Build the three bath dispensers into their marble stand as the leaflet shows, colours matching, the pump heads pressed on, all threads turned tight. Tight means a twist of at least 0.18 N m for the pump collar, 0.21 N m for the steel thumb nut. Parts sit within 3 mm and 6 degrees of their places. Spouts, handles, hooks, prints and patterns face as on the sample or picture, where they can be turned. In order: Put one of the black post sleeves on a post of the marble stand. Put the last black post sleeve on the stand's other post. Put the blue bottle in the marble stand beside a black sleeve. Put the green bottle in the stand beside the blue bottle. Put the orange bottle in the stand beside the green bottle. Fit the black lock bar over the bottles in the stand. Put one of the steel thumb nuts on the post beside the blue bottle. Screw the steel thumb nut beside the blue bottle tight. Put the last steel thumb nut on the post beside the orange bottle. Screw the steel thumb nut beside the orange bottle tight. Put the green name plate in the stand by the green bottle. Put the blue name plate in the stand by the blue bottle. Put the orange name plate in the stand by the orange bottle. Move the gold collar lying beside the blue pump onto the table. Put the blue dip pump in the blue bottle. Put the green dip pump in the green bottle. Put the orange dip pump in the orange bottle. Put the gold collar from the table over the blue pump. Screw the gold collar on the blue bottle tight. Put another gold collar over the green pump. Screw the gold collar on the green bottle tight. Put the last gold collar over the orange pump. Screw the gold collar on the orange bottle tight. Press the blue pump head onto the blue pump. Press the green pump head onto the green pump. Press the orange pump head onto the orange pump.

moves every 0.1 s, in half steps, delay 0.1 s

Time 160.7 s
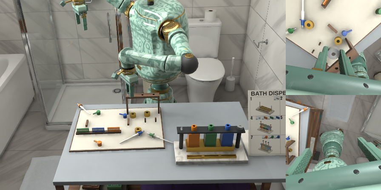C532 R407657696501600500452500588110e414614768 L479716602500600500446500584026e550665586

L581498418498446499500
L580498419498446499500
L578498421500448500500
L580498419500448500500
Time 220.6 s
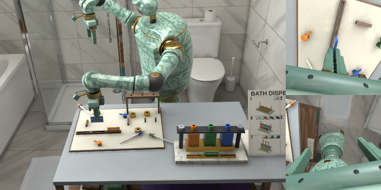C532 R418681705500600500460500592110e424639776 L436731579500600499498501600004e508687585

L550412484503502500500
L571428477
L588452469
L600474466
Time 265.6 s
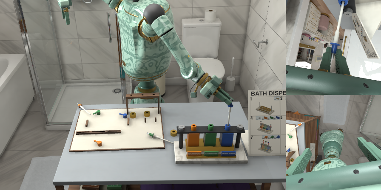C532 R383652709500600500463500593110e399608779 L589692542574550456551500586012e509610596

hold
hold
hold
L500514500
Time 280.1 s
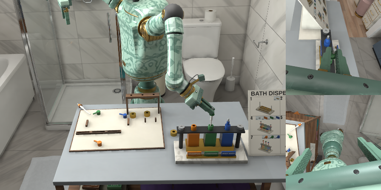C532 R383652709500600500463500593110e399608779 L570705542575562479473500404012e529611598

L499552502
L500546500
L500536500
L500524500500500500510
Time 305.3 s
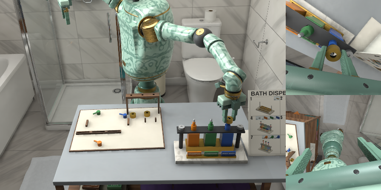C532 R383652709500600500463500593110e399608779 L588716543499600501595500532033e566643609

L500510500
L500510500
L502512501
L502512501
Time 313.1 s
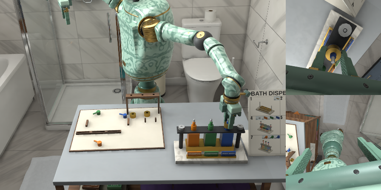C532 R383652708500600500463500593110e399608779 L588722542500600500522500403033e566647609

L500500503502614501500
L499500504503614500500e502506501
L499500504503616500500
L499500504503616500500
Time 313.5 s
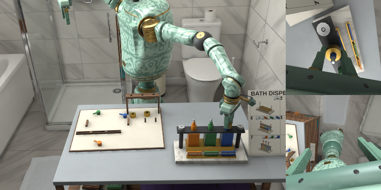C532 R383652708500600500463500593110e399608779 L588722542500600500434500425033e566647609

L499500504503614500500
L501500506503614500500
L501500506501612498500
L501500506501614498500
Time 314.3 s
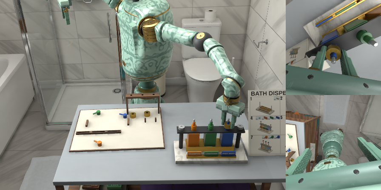C532 R383652709500600500463500593110e399608779 L587722542500600500426500567033e566648609

L502500504500614500500
L502500504501614498500
L503500502501614498500
L503500502502606501500
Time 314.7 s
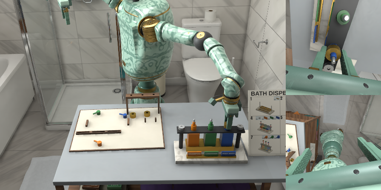C532 R383652709500600500463500593110e399608779 L587722542500600500511500599033e567648609

L503500502502568501500e500508500
L503500502501524498500
hold
hold
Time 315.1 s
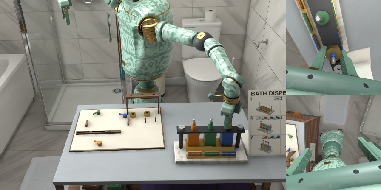C532 R383652709500600500463500593110e399608779 L587722542500600500550500587033e567648609

L503500502501450498510
L503500502501400498509
L502500501500380500500
L500498500498380499500
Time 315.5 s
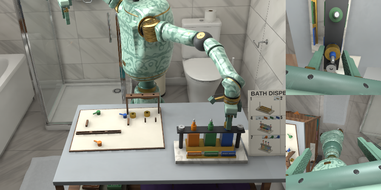C532 R383652709500600500463500593110e399608779 L588722543500600501506499600042e567648609

L500498500498380499500e503502500
L500498500500380500500
L500500500500378500500
L500500500498378499500
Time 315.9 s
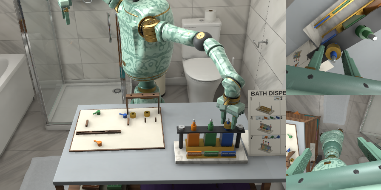C532 R383652709500600500463500593110e399608779 L588722543500600501426500568042e566648609

L500500500498378499500e504504505
L499498502498378499500
L502498501500378500500
L502500501500378500500
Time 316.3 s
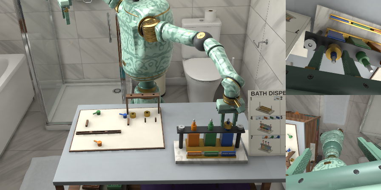C532 R383652709500600500463500593110e399608779 L588722543501600500401501485042e567648609

L500500500498378499500
L500500500498380499500
L500498500498378499500e502502501
L500498500500378500500
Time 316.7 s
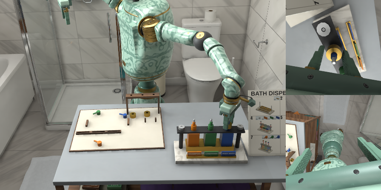C532 R383652709500600500463500593110e399608779 L588722543501600500450501413042e566647609

L499500502499380502500
L502500501498380499500
L500498500500378500500
L500498500500378500500
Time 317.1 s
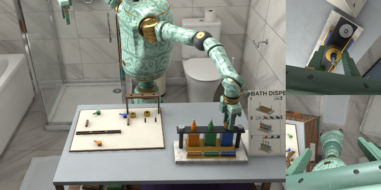C532 R383652709500600500463500593110e399608779 L588722543500600500524500403042e566647609

L499500502500378500500e502504501
L499500502500380500500
L500500500498380499500
L502498501498394499485
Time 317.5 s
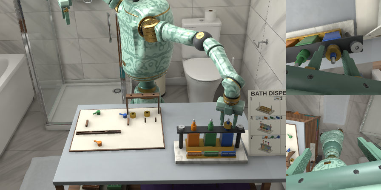C532 R383652709500600500463500593110e399608779 L588722543500600501595500469042e566648609

L499500502500478500500
L502500501500568500500
L502500501502614501500
L502500501502622501493e502510504
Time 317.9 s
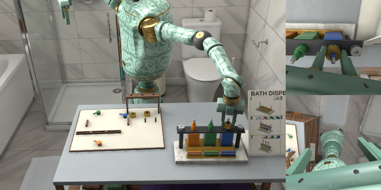C532 R383652709500600500463500593110e399608779 L588722543500600500594500466033e566647609

L502500501502620501504
L502500501502620501500
L500500503502620501500
L499500502502620501500
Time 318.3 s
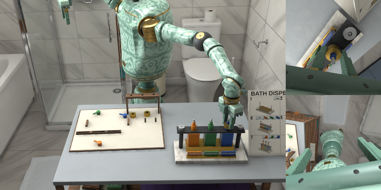C532 R383652709500600500463500593110e399608779 L588723542500600500532500405033e566648609

L500500503502620501500
L500500503502622501500
L500500503501622498500
L500500503501622498500e503504502
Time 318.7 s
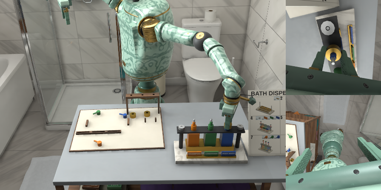C532 R383652709500600500463500593110e399608779 L588723542500600500448500415033e566648609

L499500504503622500500
L499500504503622500500
L501500506503620500500
L502500504501622498500
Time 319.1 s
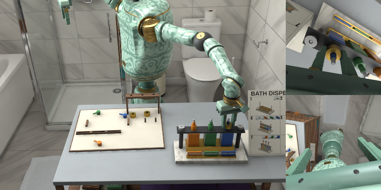C532 R383652708500600500463500593110e399608779 L588723542500600500401500488033e566648609

L502500504501620498500e502502501
L502500504501622498500
L502500504501620498500
L502500504501622498500
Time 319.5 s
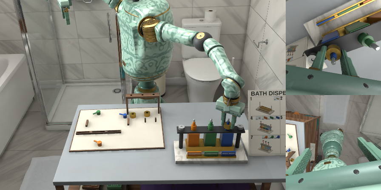C532 R383652709500600500463500593110e399608779 L587723542500600500428500569033e566648609

L502500504503622500500e500506500
L502500504503620500500
L503500502502620501500
L503500502502614501500
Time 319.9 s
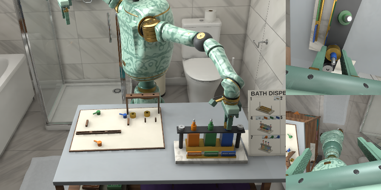C532 R383652709500600500463500593110e399608779 L587723542500600500508500600033e567649609

L503498502501572498500
hold
L503498502501504498500
hold
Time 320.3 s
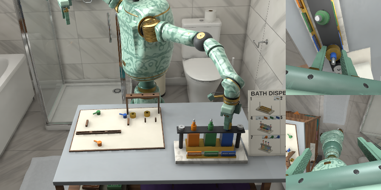C532 R383652709500600500463500593110e399608779 L587723542500600500549500587033e567648609

hold
L503498502500458500510
L503498502500416500509
L503498502501396498500e500504500
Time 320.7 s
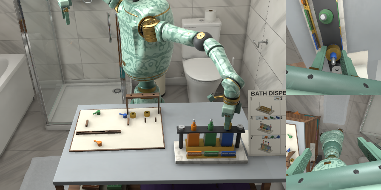C532 R383652709500600500463500593110e399608779 L588723543500600500532500595043e567648609

L500500500500396500500
L500500500500396500500
L500500500500398500500
L500498500500398500500
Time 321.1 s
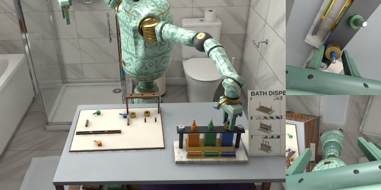C532 R383652709500600500463500593110e399608779 L588723543500600501458499591042e567649609

L500498500498412499486
L499500502500486500500
L499500502500566500500
L500500500500608500500e503508502
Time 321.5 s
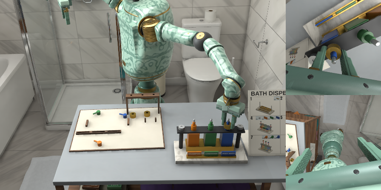C532 R383652709500600500463500593110e399608779 L588723543500600500431500572033e566648609

L499500502500616500500
L499500502500616500493
L496500502502612501500
L496500502502592501500
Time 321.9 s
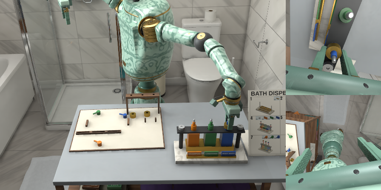C532 R384652708500600500463500593110e399608779 L588723542500600500505500600034e567648609

L499498504500568500500
L503498502500540500500
L503498502500524500500
hold
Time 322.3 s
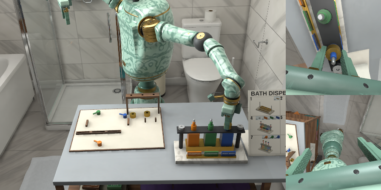C532 R383652709500600500463500593110e399608779 L588723542500600500546500589034e567648609

L500498503501504498500
hold
hold
L500498503500502500510
hold
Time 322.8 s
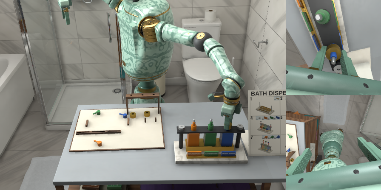C532 R383652709500600500463500593110e399608779 L588723542500600500549500587033e566648609

hold
hold
L500492500
L500478500500498500500
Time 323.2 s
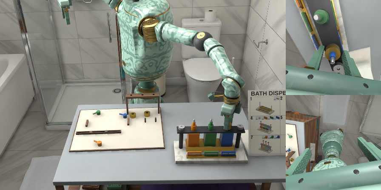C532 R383652709500600500463500593110e399608779 L588723543500600500550500587043e567648609

L500458500
L499436502
L490428507e509458519
L477434518500504503500
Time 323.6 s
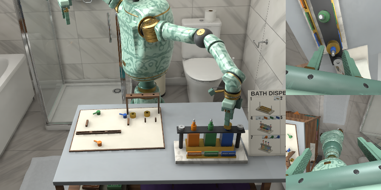C532 R383652709500600500463500593110e399608779 L588717542500600500549500587043e567643610

L457456533502512504507
L432482550504520505500
L417504559504524508500
L412518565504526508500
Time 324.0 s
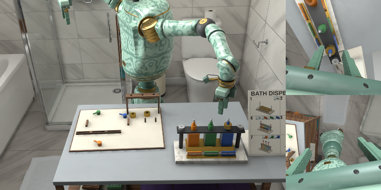C532 R383652709500600500463500593110e399608779 L579705549499600501556500583043e571633619

L412526565505526506500e521496539
L411530567507526507500e518504533
L412530565507526507500
L412530565507526507500
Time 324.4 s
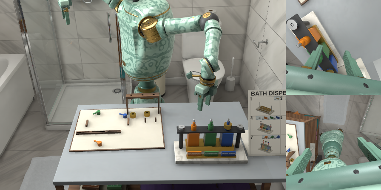C532 R383652709500600500463500593110e399608779 L563709561496600504569500573050e576631628

L412530565507528507500
L412530565508528506500e503510500
L412530565508526506500e502514494
L413530563508526506500e497514483
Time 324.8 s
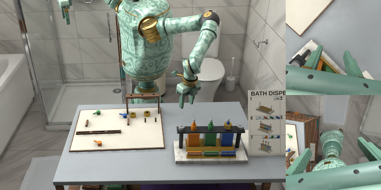C532 R383652709500600500463500593110e399608779 L545715575493599510582500558050e577631629

L412530565508526506500e491514474
L414530566509526504500e487516466
L415528565508526503500e482518460
L415528565508526503500e476522451
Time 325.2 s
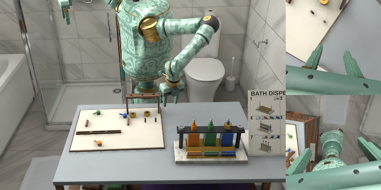C532 R383652709500600500463500593110e399608779 L524722590493598518592500539050e575634624

L416528563508526503500e469524444
L420528561508526503500e462528439
L433528553508522503500
L448528542506516502500
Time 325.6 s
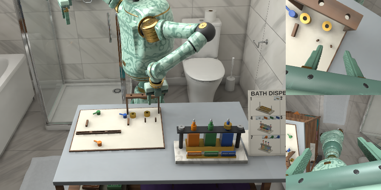C532 R383652709500600500463500593110e399608779 L506728604496597524598499520050e568640612

L465526529503510502500
L479522519502506501500
L490514510
hold
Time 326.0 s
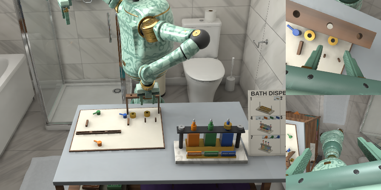C532 R383652709500600500463500593110e399608779 L498734610497596527599500511050e561644604

hold
hold
hold
L500514503
L501532506
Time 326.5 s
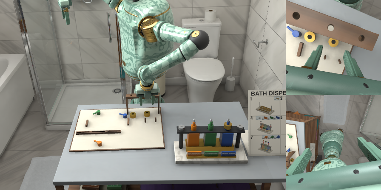C532 R383652709500600500463500593110e399608779 L498735611497596527599500511050e561644604

L502552511502502501500
L501564516e473524476
L498564516e471526475
L498556516
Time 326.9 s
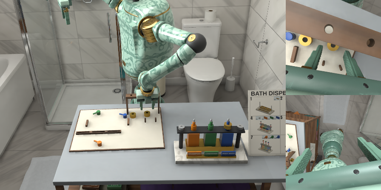C532 R383652709500600500463500593110e399608779 L498745613497596528599500510050e556647600

L499540512
L500526507
L499512504
hold
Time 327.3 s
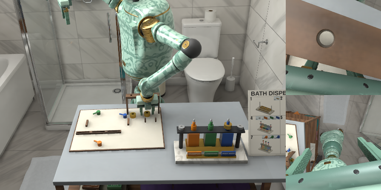C532 R383652709500600500463500593110e399608779 L497754615497596528599500510050e551651595

hold
L502498501500500500477
hold
hold
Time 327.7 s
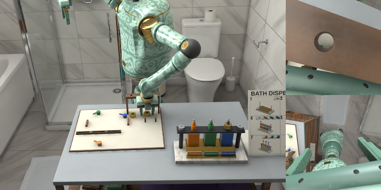C532 R383652709500600500463500593110e399608779 L497755616497596528599500510050e550651595

L500500500
L501498498
L501486496500500500493
L500472493500500500504
L502470494
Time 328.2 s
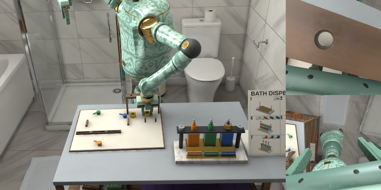C532 R383652709500600500463500593110e399608779 L497754615497596528599500510033e551650596

L502474494
hold
hold
L500498500
